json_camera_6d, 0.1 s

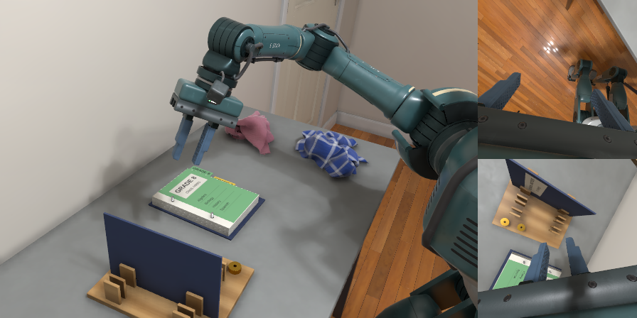R -90 -8 751, -37 89 25, -87 -24 -43, 28. L 226 249 294, -7 85 52, -8 -53 85, 110. Base. Camera 645, 7 -85 -52
{"right": {"position": [-0.090, -0.008, 0.751], "rotation": [0.322, 0.375, -0.870, -0.870, -0.245, -0.428], "gripper": 0.028}, "left": {"position": [0.226, 0.249, 0.294], "rotation": [-0.995, -0.016, -0.102, -0.078, -0.527, 0.847], "gripper": 0.110}, "base": [0.000, 0.000, 0.000]}

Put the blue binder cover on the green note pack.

{"right": {"position": [-0.099, 0.017, 0.707], "rotation": [0.549, 0.535, -0.642, -0.746, -0.032, -0.665], "gripper": 0.028}, "left": {"position": [0.226, 0.249, 0.294], "rotation": [-0.995, -0.016, -0.102, -0.078, -0.528, 0.846], "gripper": 0.110}, "base": [0.000, 0.000, 0.000]}
